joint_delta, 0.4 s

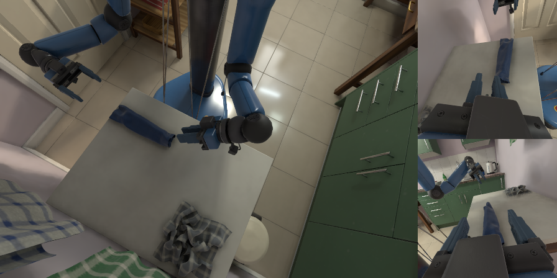R joints 28 6 88 90 -114 -86, 447 -181 922, 7 100 -3, 100 -7 0, 82. L joints 27 4 120 65 -112 -95, 454 197 963, 30 -79 -54, -90 -4 -44, 23. Torso joints 635. Base. Camera 606 305 1521, -30 -6 -95, -44 89 8

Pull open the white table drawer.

R499480570443521489496 L492484530458530484503 B500500500
